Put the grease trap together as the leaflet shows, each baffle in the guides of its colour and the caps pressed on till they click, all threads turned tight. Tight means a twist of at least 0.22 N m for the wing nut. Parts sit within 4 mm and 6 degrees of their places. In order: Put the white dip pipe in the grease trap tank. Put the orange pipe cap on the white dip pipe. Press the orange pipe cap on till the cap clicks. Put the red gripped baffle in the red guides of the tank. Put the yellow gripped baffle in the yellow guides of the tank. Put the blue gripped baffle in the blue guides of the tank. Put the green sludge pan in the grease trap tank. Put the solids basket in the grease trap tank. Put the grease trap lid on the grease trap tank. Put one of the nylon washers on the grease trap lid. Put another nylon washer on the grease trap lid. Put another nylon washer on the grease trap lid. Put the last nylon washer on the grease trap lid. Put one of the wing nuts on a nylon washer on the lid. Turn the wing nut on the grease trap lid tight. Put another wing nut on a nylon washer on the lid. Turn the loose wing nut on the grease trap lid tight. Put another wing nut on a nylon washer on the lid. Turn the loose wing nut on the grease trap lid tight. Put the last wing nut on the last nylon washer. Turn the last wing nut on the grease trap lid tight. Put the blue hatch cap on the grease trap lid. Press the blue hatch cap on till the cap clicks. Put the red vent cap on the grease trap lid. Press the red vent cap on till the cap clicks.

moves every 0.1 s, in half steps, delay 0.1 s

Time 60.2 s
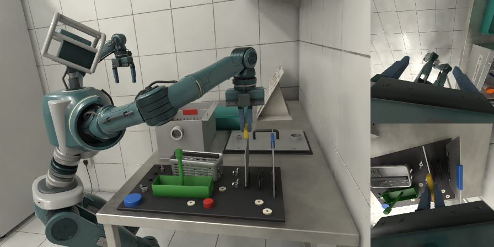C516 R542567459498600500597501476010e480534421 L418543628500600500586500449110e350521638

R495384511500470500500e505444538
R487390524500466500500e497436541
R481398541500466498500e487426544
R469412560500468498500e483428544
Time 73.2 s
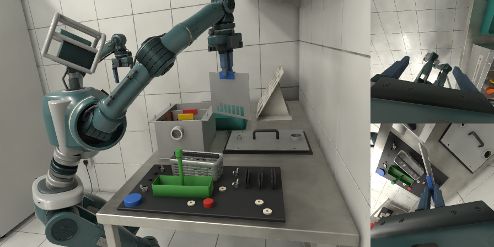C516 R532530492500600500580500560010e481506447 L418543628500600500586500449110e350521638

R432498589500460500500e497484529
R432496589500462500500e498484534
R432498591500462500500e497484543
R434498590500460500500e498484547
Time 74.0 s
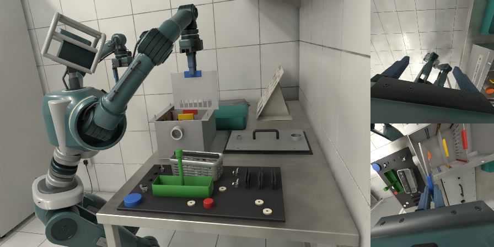C516 R503530532500600500531500595010e479499466 L418543628500600500586500449110e350521638

R448502571500468500500e492494551
R462502551500476500500e495496539
R479502525e498498518
Re498500504
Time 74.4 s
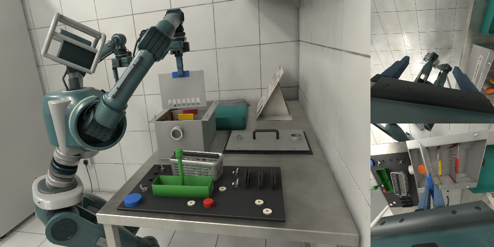C516 R493531544500600500511500599010e478498474 L418543628500600500586500449110e350521638

hold
hold
hold
R500496500
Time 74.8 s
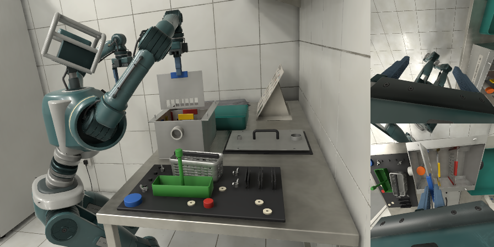C516 R493531545499600500510500599010e478498475 L418543628500600500586500449110e350521638

B500502498
B501506491
B503513481
B505519470
R500496502 B506525461
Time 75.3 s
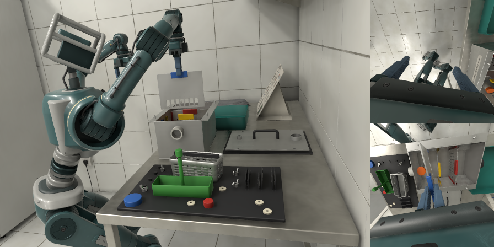C516 R493531545499600500514500599010e476498475 L421543630500600500584500446110e353521641

B507530454
B507534449
B508535446
B509535446
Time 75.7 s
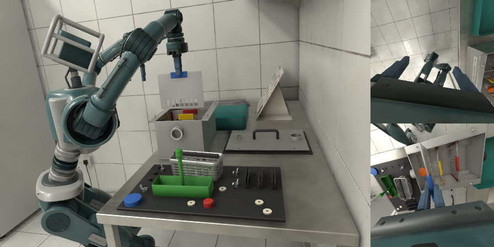C516 R492531543499600500527500596010e467498476 L432543637500600500576500435110e366521656

B509535447
B508533451
B506529456
B505523463
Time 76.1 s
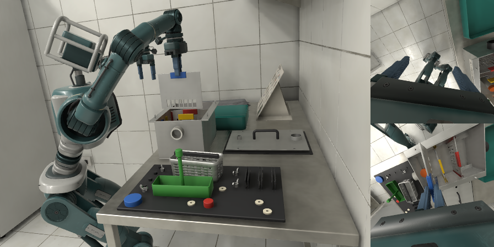C516 R492531541499600500541500591010e457498478 L447543643500600500566500425110e384521672

B504518472
B503511482
hold
hold
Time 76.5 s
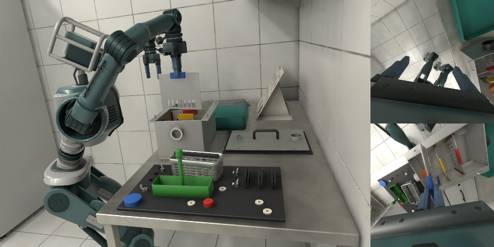C516 R491531540499600500548500588010e451498480 L454543645500600500560500420110e395521680

hold
hold
hold
hold
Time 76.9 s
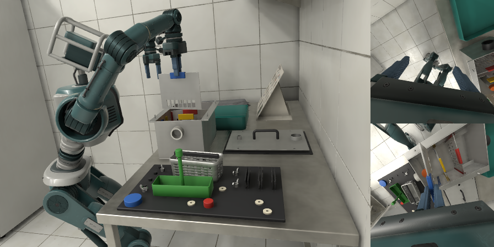C516 R491531540499600500548500588010e451498480 L454543645500600500560500420110e395521680

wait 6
R500508502
R498518502
R498526502
R498526500
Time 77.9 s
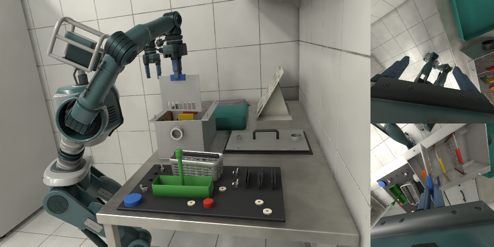C516 R491534540500600500548500588010e451499480 L454543645500600500560500420110e395521680

R500526500
R500520500500498500500
R500512500500486500500
R498506500500474500500
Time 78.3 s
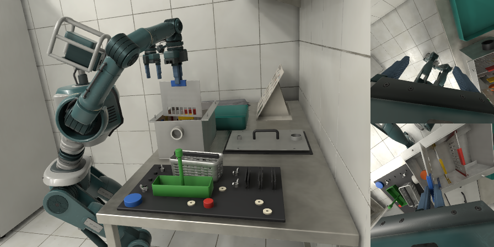C516 R491539540500600500545500589010e453501477 L454543645500600500560500420110e396521680

R498502500500466500500
R500500500500468500500e504504498
R500498500500480500500
R500500500
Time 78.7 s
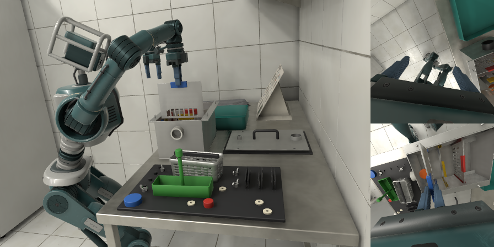C516 R491540540500600500525500597010e454502477 L454543645500600500560500420110e395521680

R498502500
R500506500
R500510500
R500514500
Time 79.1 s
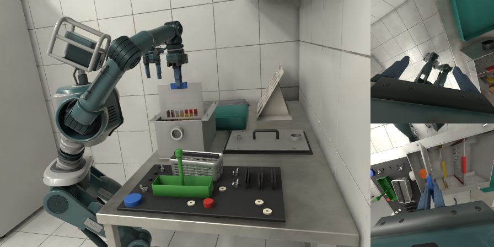C516 R491542540500600500525500597010e454503476 L454543645500600500560500420110e395521680

R498516500
R498516500
R498510500
R500502500
